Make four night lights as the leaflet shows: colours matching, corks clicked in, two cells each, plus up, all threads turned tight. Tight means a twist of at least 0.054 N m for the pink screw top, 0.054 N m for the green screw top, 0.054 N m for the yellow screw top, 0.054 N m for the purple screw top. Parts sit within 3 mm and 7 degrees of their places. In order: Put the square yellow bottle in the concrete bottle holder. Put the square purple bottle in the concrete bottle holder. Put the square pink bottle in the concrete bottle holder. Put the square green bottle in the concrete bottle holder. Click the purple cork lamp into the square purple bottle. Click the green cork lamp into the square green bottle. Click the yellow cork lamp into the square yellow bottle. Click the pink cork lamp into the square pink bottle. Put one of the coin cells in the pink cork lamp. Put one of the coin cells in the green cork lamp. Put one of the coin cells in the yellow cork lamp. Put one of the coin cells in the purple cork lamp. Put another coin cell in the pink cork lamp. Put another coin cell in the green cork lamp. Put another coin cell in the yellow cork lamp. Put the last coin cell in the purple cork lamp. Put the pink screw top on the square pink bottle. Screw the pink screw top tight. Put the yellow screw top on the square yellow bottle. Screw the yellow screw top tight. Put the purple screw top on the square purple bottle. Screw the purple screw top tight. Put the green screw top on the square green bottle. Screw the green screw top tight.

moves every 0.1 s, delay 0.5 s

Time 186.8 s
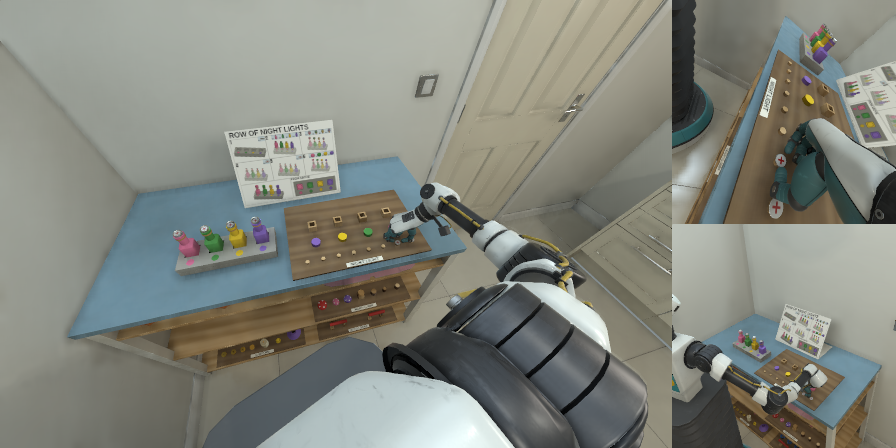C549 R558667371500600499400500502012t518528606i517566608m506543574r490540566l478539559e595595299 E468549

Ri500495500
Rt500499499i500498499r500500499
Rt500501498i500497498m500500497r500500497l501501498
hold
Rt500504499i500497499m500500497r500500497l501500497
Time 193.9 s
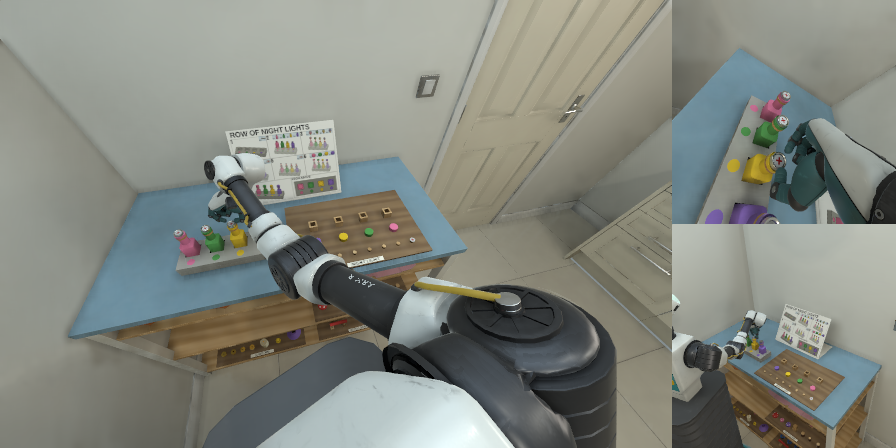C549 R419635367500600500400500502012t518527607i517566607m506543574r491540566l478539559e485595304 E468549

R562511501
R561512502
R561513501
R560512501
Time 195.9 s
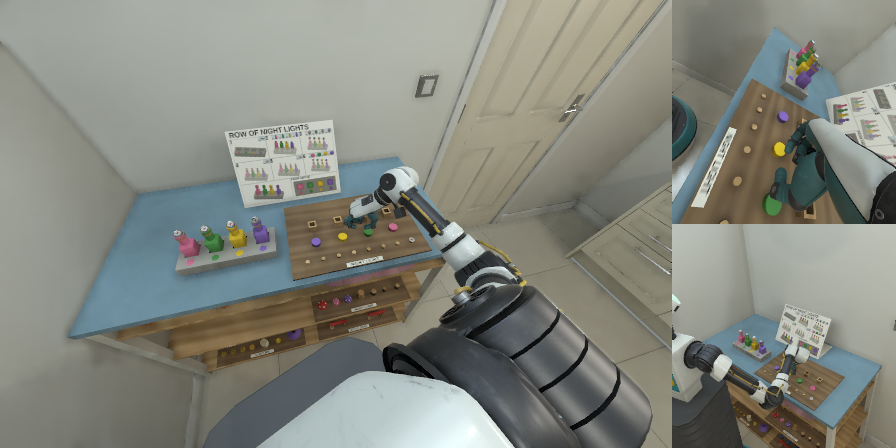C549 R525649372500600500400500502012t518527607i517566607m506543574r491540566l479539559e580607303 E468549

R555514501
R543515500
R527515499
R511511499
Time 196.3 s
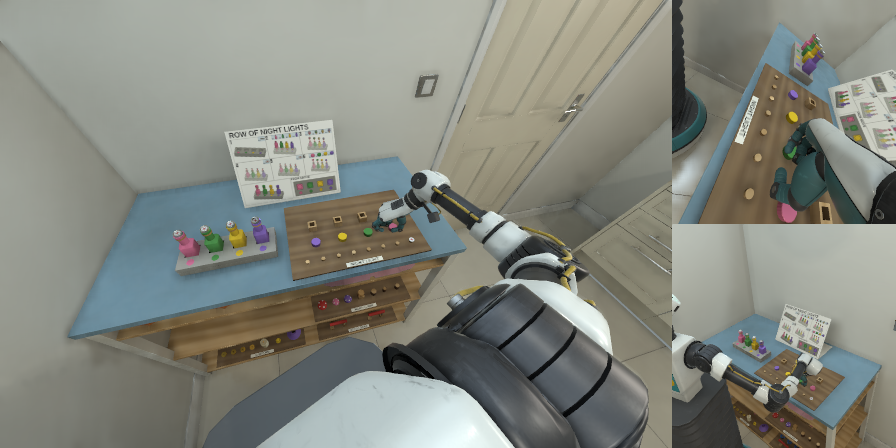C549 R549655373500600500400500502012t518527607i517566607m506543574r491540566l479539559e595592301 E468549

R502505499
hold
hold
hold
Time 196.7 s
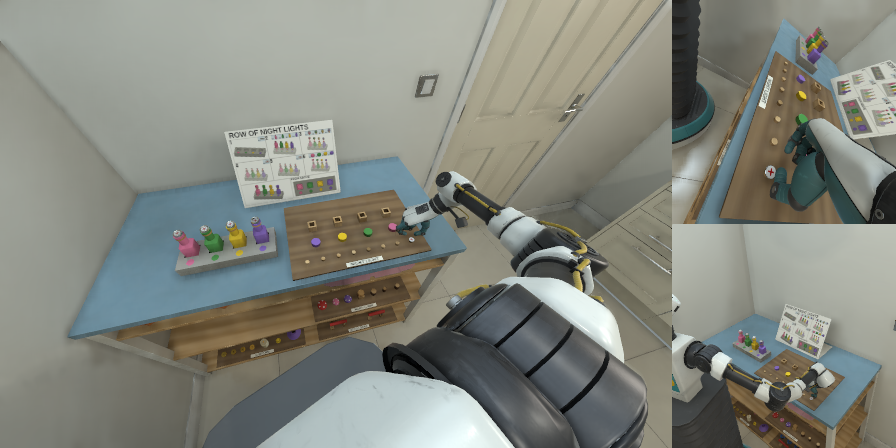C549 R569661374499600500400499502012t518527607i517566607m506543574r491540566l479539559e598587301 E468549

R499499499
hold
hold
hold
R499501499
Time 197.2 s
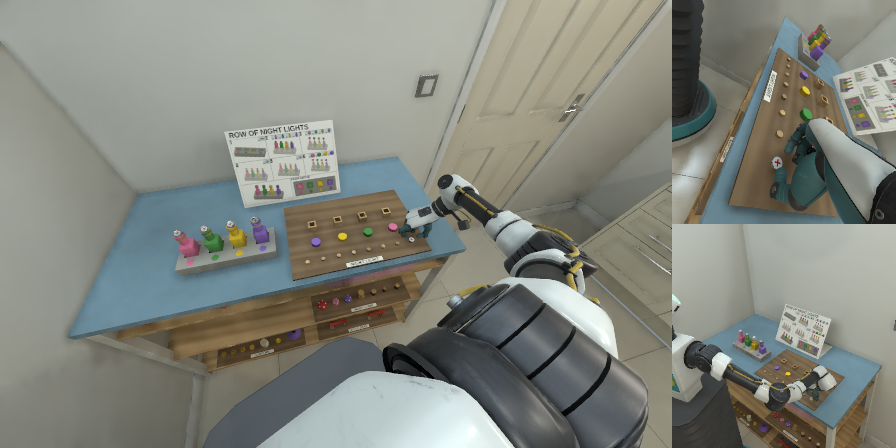C549 R571663374500600500400500502012t518527607i517566607m506543574r491540566l479539559e596589302 E468549

R499505499
R499507500
R499507500
R499504500
hold
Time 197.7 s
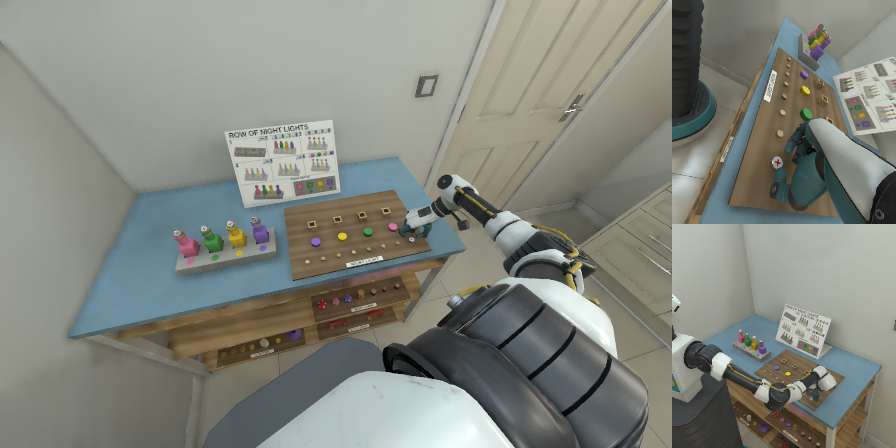C549 R571664374500600500400500502012t518527607i517566607m506543574r491540566l479539559e596590302 E468549

hold
Rt500505500i501496501
hold
Ri501495500
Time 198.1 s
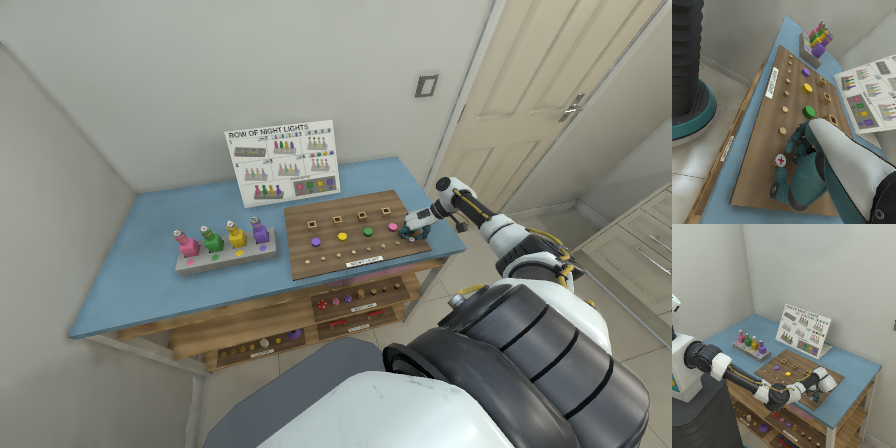C549 R571667374500600500400500502012t518527607i517566607m506543574r491540566l479539559e594592302 E468549

Rt500502500i500495500
Rt500499500i500499500
Rt500499499i500498499m500500499
Rt500501498i500497498m500500497r500500497l500500498
hold
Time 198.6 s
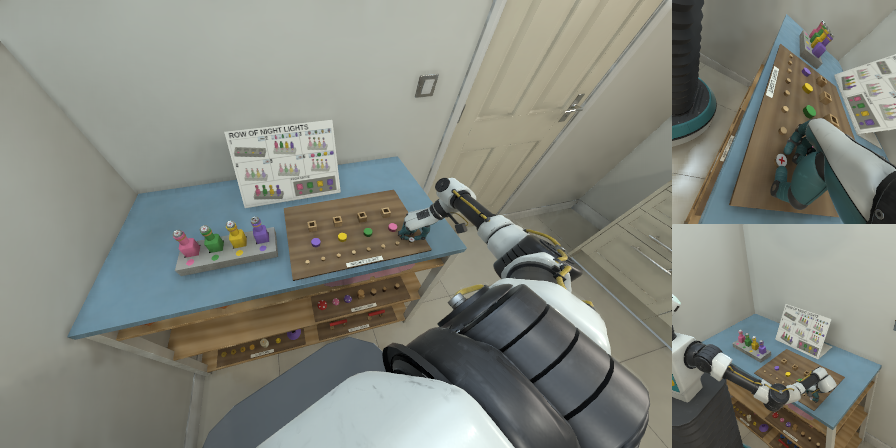C549 R571667375500600500400500502008t518531607i518564608m506543574r491540566l479539559e594593302 E468549

Rt500504499i500496499m500500497r500500497l501500497
Ri501496499m500500497r500500497
Rm500500497l501501498
Rm500500497r500500497l500500498
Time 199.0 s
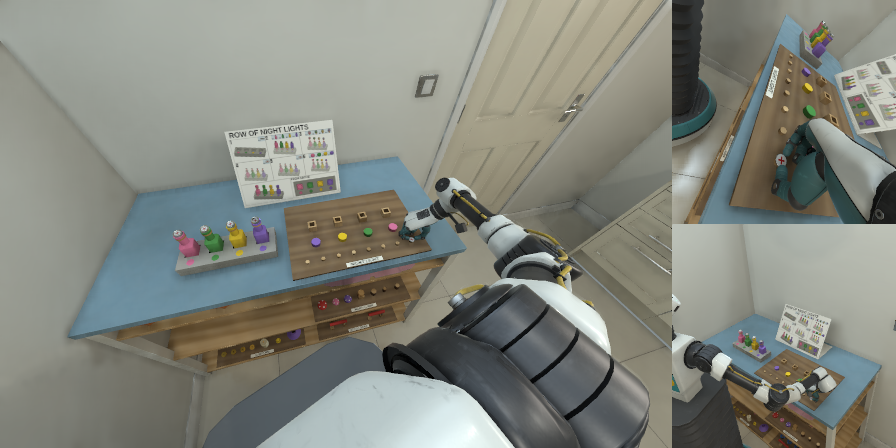C549 R571667375500600500400500502006t518531607i518561608m506543574r491540566l479539559e594593302 E468549

R497496499m500500497l500500498
R494491498
R484484499500501500500m500501498r499501498l500501498
R469480499500502500500
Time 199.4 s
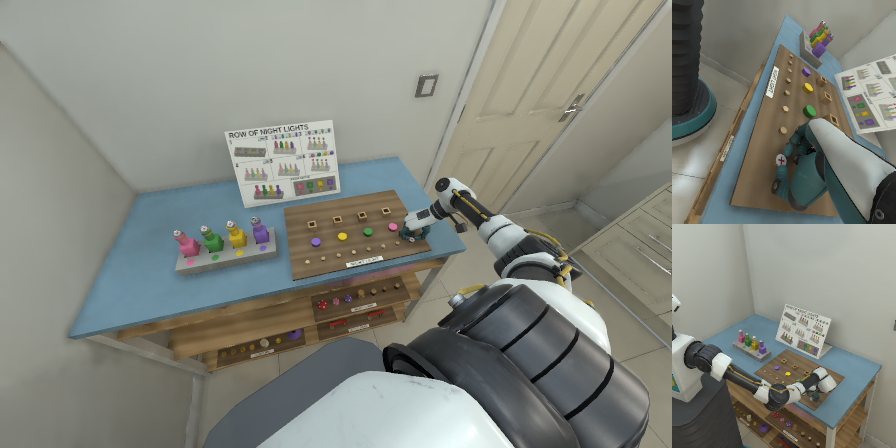C549 R571667375500600500400500502006t518531606i518561608m506543570r491540563l479539557e594593302 E468549

R455479498500503500500
R446480498
R443482498500503500500m500500499r500502499l500501500
R442483499500503500500
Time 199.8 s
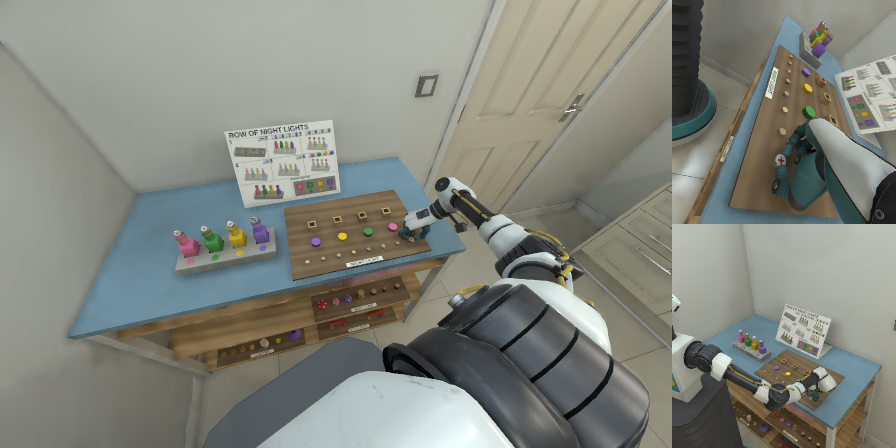C549 R570666374500600500400500502005t518532607i518561608m506543566r491539560l479539554e594592302 E468549

R442483499500503500500
R442483498500503500500
R441483498500503500500
R441483498500503500500
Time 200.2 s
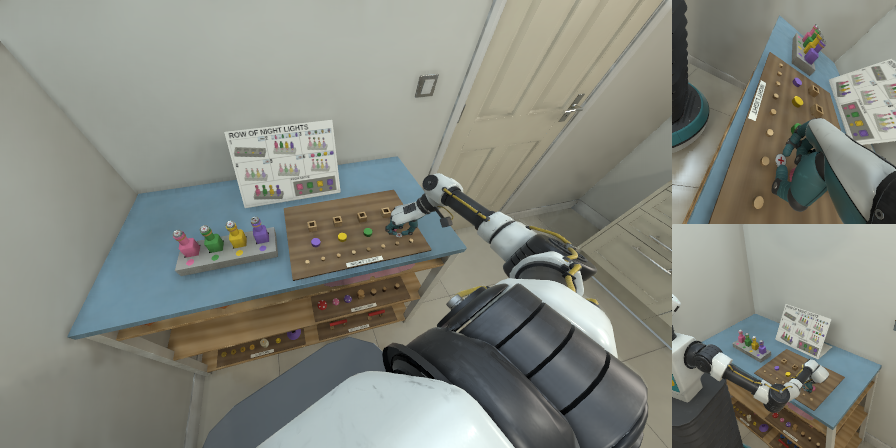C549 R558660374500600500400500505006t518532607i518561608m506544565r490540558l479540553e596591301 E468549

R442483499500503500500
R443484499500503500500
R443484499501503500500
R442483498501503500500
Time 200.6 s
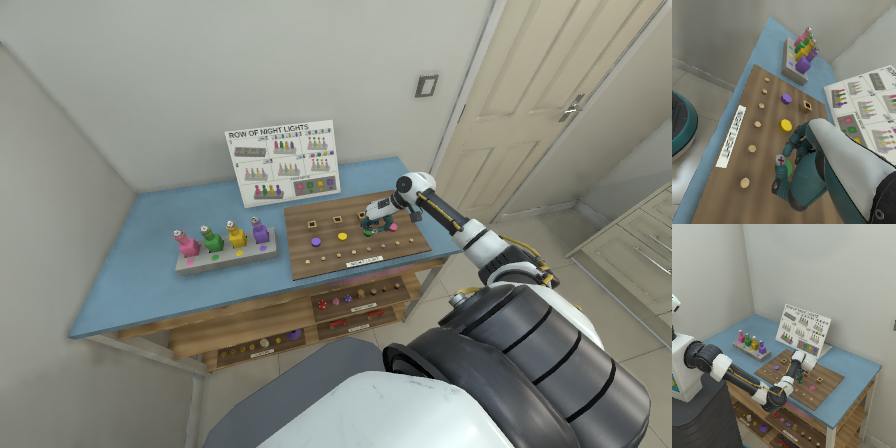C549 R533653374500600499400500509006t518532607i518561608m506544564r490542557l478541552e587601301 E468549

R443483498500503500500
R443483498500503500500
R443483498500503500500
R442483498501504500500
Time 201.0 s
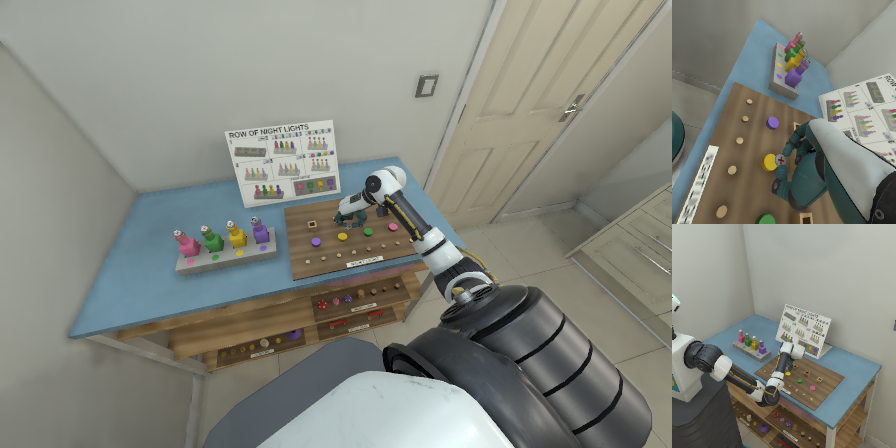C549 R511647373500600499401500513006t518532607i518561608m506544564r490542557l478541552e568614303 E468549

R442483498
R442483498501503500500
R443483498500503500500
R442483497500503500500
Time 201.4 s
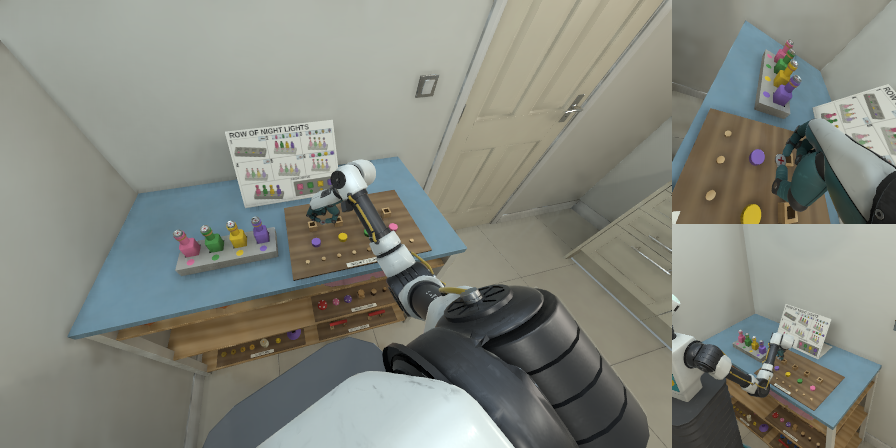C549 R488641373500600499401500517006t518532607i518561608m506544564r490542557l478541552e542620304 E468549

R444484497501503500500
R446487498501503500500
R456493498
R472501498501502500500
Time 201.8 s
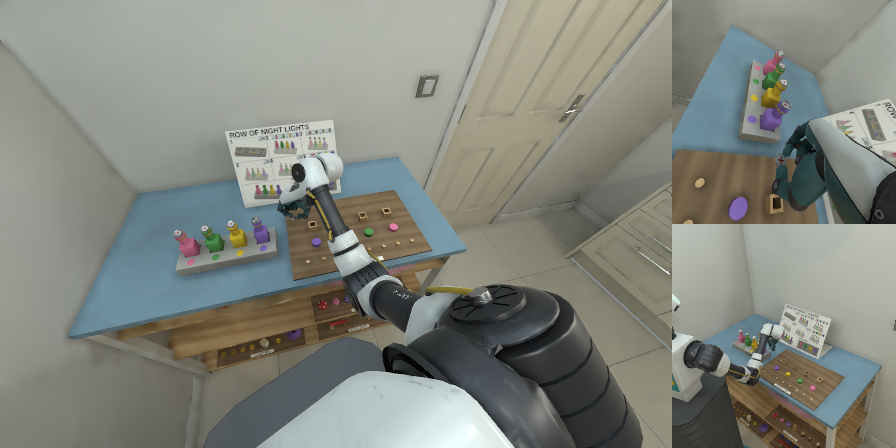C549 R466635373500600500402500521006t518532607i518561608m506544564r490542557l478541552e517618303 E468549

R488505498
hold
R500500499
hold
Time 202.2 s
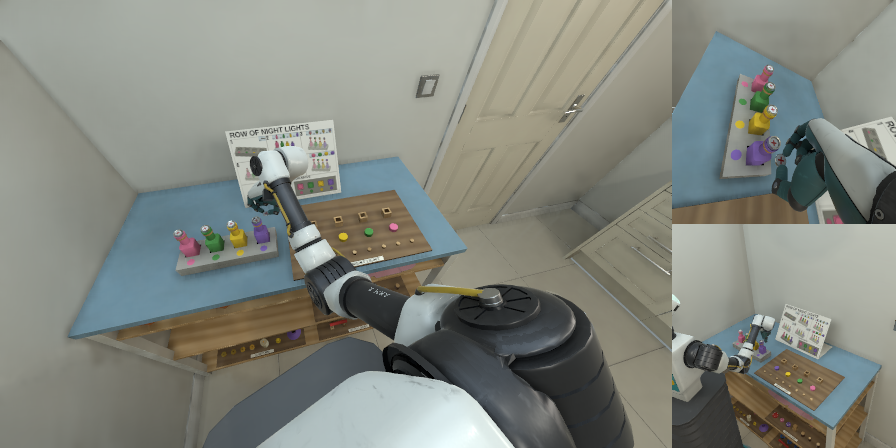C549 R445630372500600499403500525006t518532607i518561608m506544564r490542557l478541552e499609302 E468549

hold
hold
R500502498
R500505498499501500500
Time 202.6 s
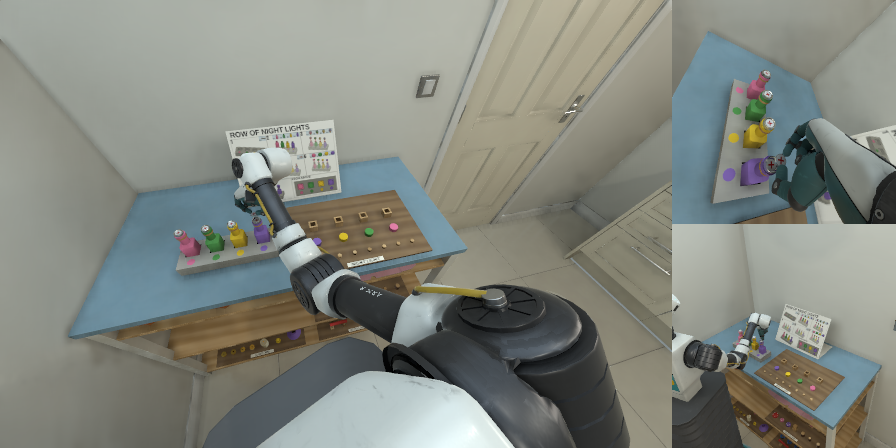C549 R438631372500600500404500527006t518532607i518561608m506544564r490542557l478541552e494607301 E468549

R500509498
R500508499500500500500
R500508499
R500505499
R500503498
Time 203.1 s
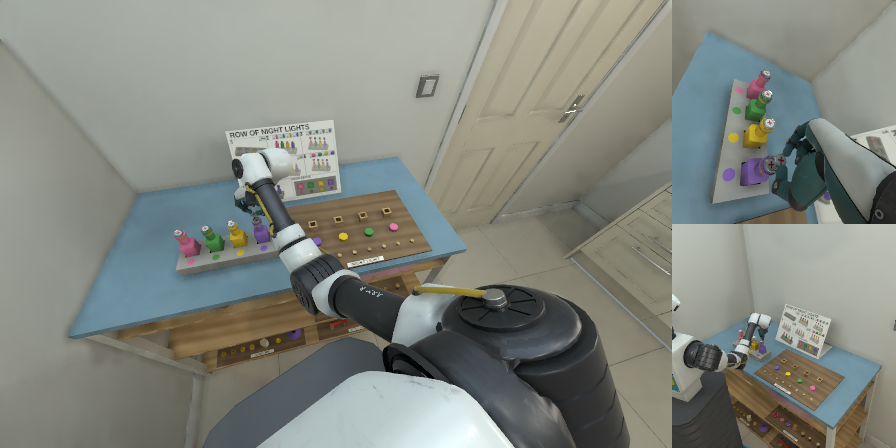C549 R437631372500600500404500527006t518532607i518561608m506544564r490542557l478541552e494607301 E468549

Rt500502498
Rt500501499i500499499
Rt500499500i500501500
Rt500496500i500503500
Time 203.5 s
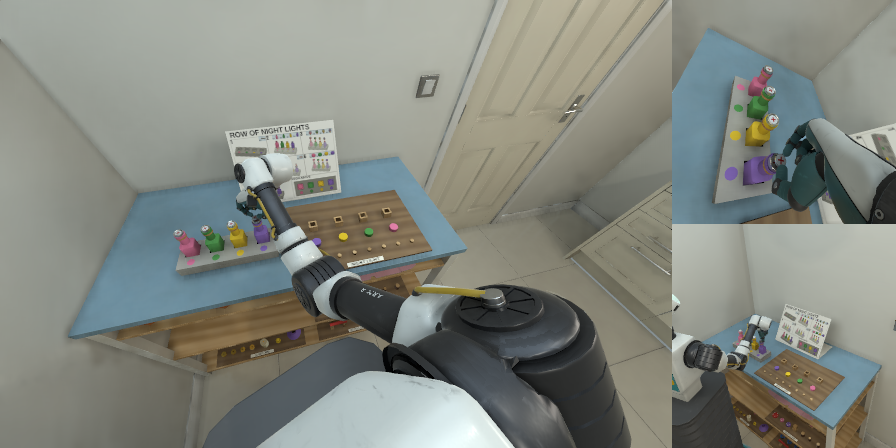C549 R438635372500600499404500527006t518532607i518561608m506544564r490542557l478541552e495608300 E468549

Rt500494502i500505500
Rt500497500i499505500m500499504r500499502l500499502
Rm500500506r500499504l500499504
Rm500500506
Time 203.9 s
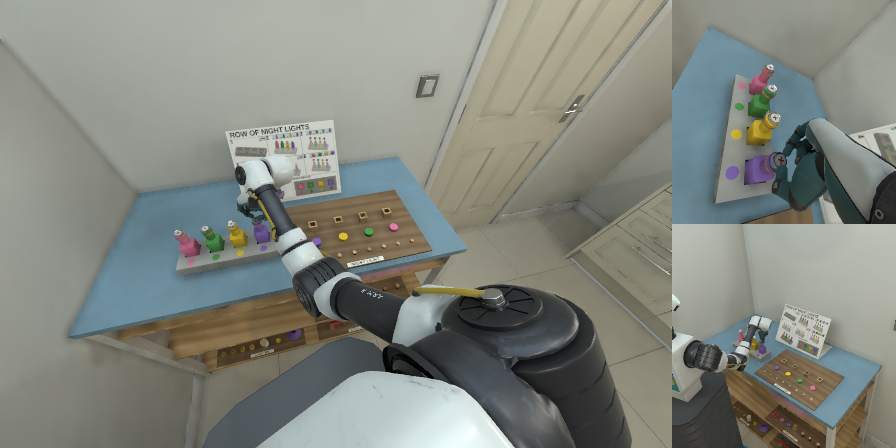C549 R438636372500600499404500527006t518532607i518561608m506544564r490542557l478541552e495608300 E468549

Rm500500506l500500503
Rr500500502
Rr500500502l500500502
Rm500500501r500500502
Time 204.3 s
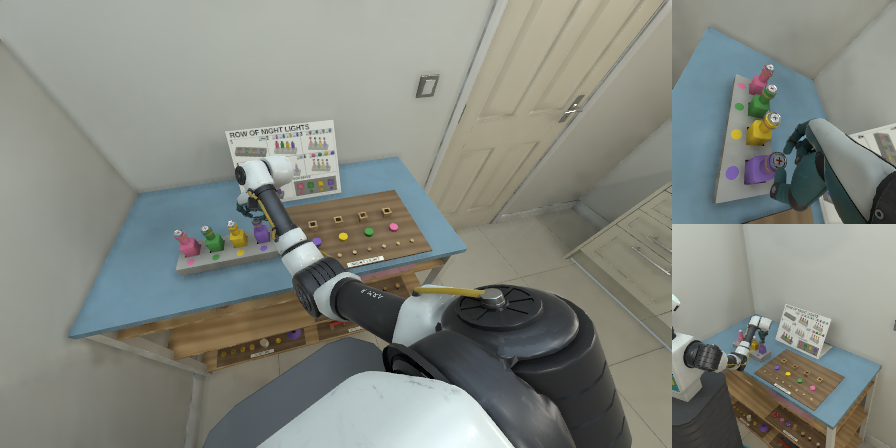C549 R438636372500600499404500527013t518527608i518565608m506544565r490542558l478541553e495608300 E468549

Rr500500502
Ri500499499r500500502
R500496499r500500502l501499501
R500493499
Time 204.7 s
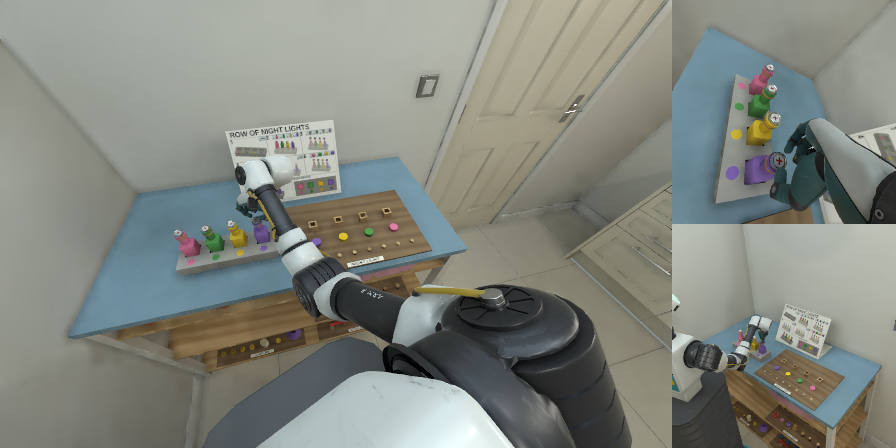C549 R438636372500600499404500527013t518527606i517567608m506543573r490541562l478540557e495608300 E468549

R499489499r500499501
R499489499
R499490498
hold
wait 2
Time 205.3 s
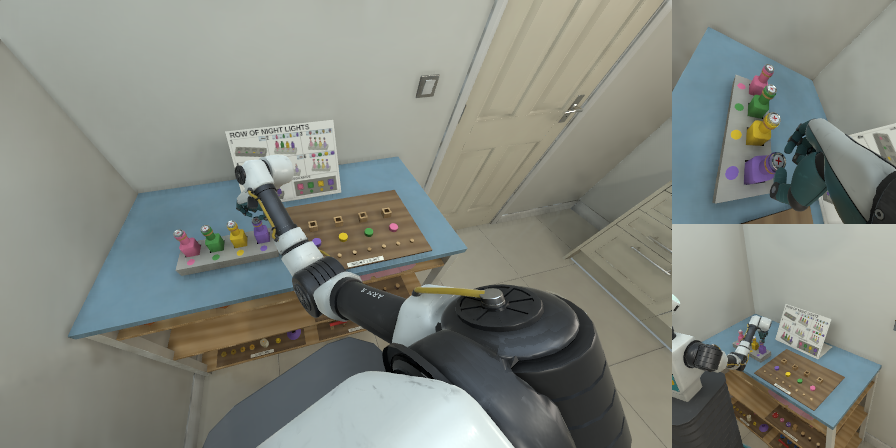C549 R438635372500600499404500527012t518527606i517566607m506543574r490541565l478539559e495608300 E468549

Ri500500501
Rt500498504i500504506m500500504
Rt500487514i498516515m499504521
Rt499473517i501530516m498525542
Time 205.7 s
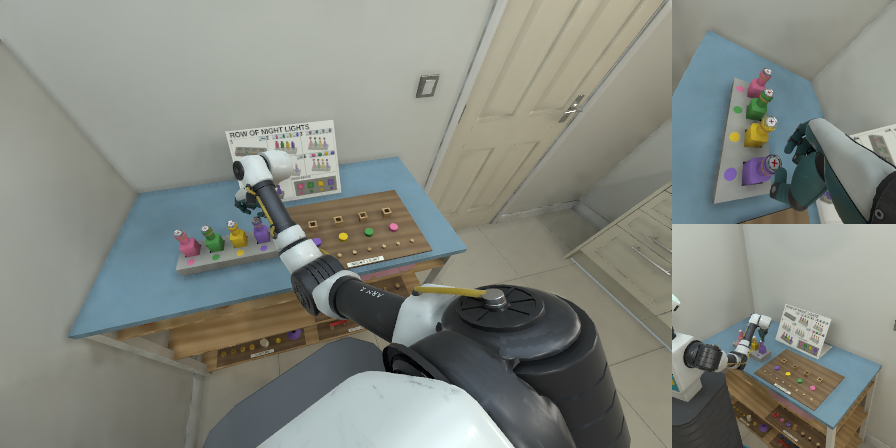C549 R437632372500600499404500527012t518528606i517566607m506543574r490540566l479539559e494607301 E468549

Rt499467512i503533509m499549544
Rt500474503i506521501m500557528
Rt498487499i506509499m502536509
Rt498494499m502519501
hold
Rm500504500
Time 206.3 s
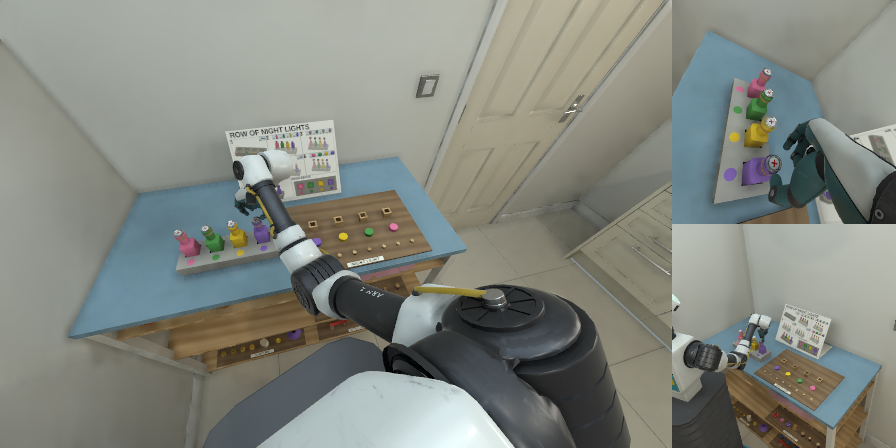C549 R437632372500600499404500527036t518515620i516584623m505548597r490540566l479539559e494607301 E468549

R500497499t500507502i500494501m500494500
R502492499t500515502i500488501m500488500
R506485500t500514501
R520481501501500500500m500489499
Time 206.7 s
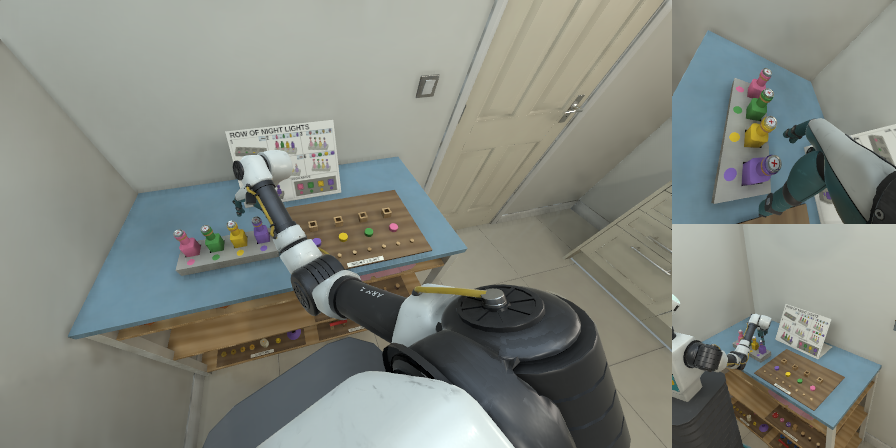C549 R437632372500600499404500527096t515489623i523604625m506603626r490540566l479539559e494607301 E468549

R535483503i501494499m500489500
R549493505i500491499m500488499
R555502506t500502498i500490499m500488500
R558510506t500509500i500489500m500490500
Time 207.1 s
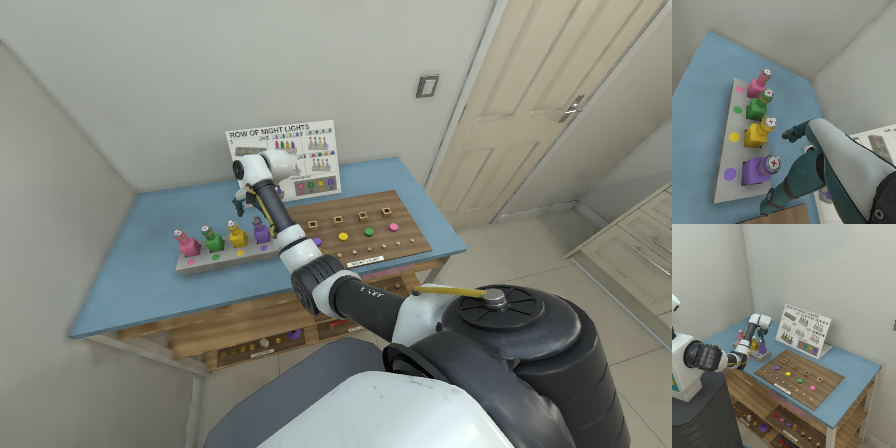C549 R438632372500600499404500527090t515494624i523597627m506600626r490540566l479539559e494607301 E468549

R557513506t500512500i500495500m500495500
R556514506t500511500i500495500m500497500
R556514506t500501500i500498500m500497500
R556514506t500503500i500495500m500495500r500500497l500500498
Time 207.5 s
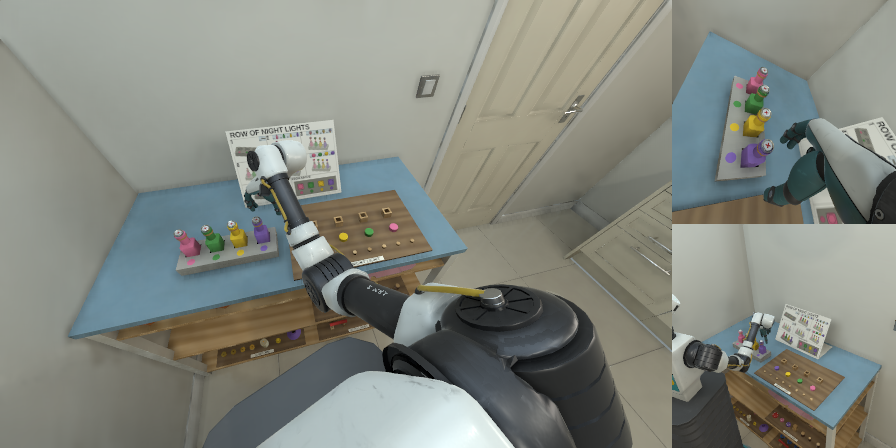C549 R449626374500600501404500527067t515504625i524587626m506585625r490540566l479539559e502610304 E468549

R557515507t500501500i500499500m500499500r500501500l501500500
R556514507t500507499i500498500m500499500r500501499l500500499
R556514506t500502500i500501500m500503500r500500502l500500501
R556514506m500502500l500500501
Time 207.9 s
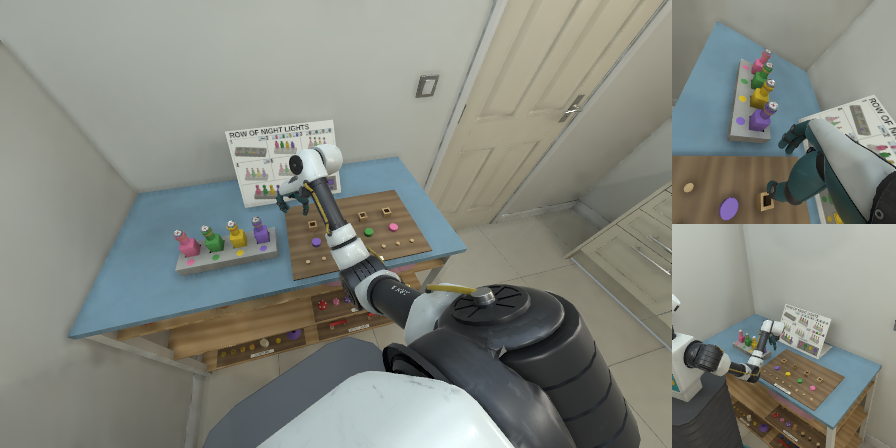C549 R472631377500600500404500527047t515515625i524578625m506576625r490540566l479539559e521617306 E468549

R556514506
R556514506
R556514506
R556514506
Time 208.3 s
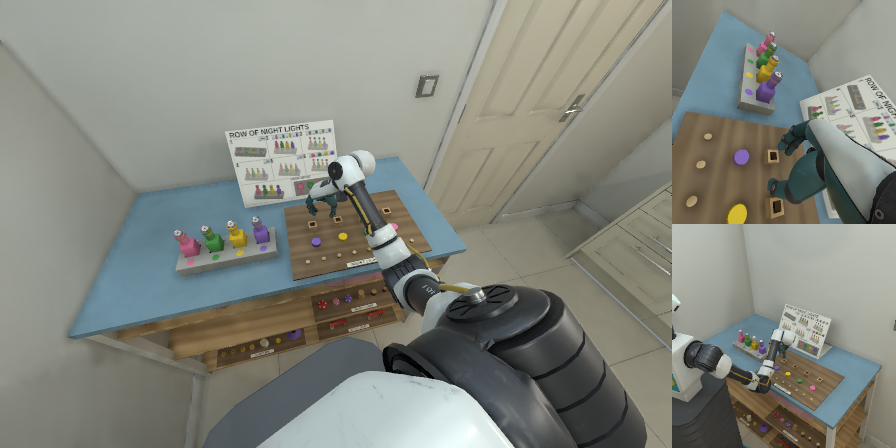C549 R493637380500600500404500527042t515517624i524574625m506573625r490540565l479539559e546617308 E468549

R556514507
R555514507
R555515507
R553516506
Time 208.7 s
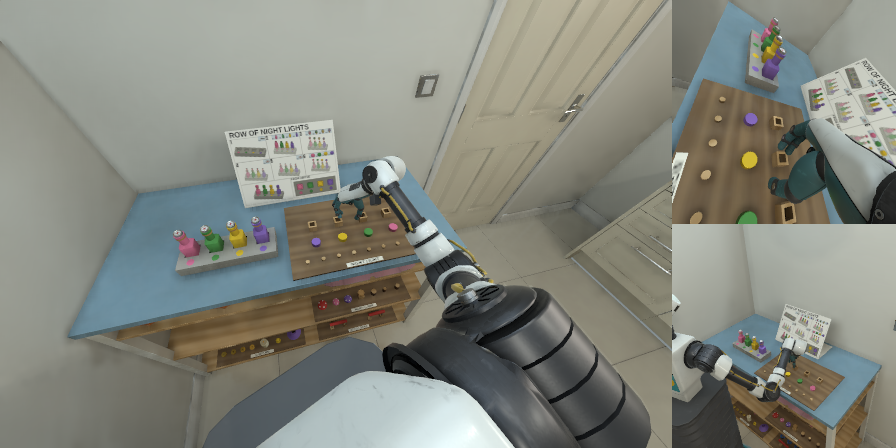C549 R515643383500600500404500527042t515518625i524575625m506575625r490540566l479539559e568611307 E468549

R547517505
R532515503
R515513501
R504508500
